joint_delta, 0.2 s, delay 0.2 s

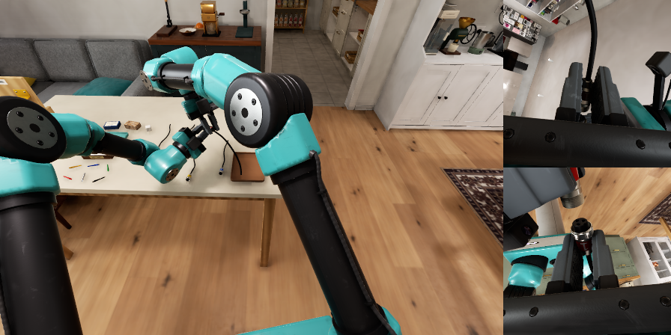R joints -32 54 62 -20 102 19, 642 7 289, -33 -30 -89, 36 -92 18, 14. L joints 1 47 98 122 69 -43, 704 32 248, 62 -74 26, 24 50 83, 14. Camera 50 -14 703, 69 -12 -71, -17 -99 0

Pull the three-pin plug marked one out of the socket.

R499491514502496503487 L500500500500500500487
